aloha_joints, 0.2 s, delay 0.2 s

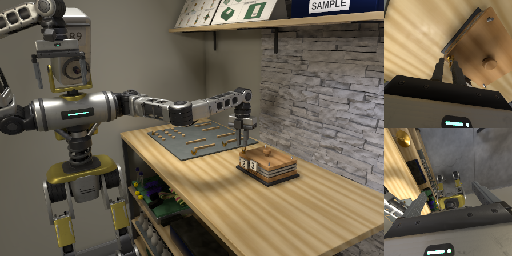R joints 157 13 -115 75 -27 105 -125, 338 -51 451, 0 0 -100, 0 -100 0, 110. L joints 89 18 84 79 -87 -96 20, 311 622 117, 0 0 -100, 89 46 0, 20. Torso joints 408. Base. Camera 1311 -124 571, -85 43 -29, 46 89 -4
[1.545, 0.315, 1.464, 1.385, -1.524, -1.674, 0.354, 0.18, 2.742, 0.224, -2.011, 1.302, -0.472, 1.831, -2.182, 1.00, 0.408, 0.000, 0.000, 0.000]

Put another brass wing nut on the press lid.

[1.559, 0.313, 1.443, 1.776, -1.581, -1.696, 0.113, 0.18, 2.742, 0.224, -2.011, 1.301, -0.472, 1.831, -2.182, 1.00, 0.407, 0.000, 0.000, 0.000]
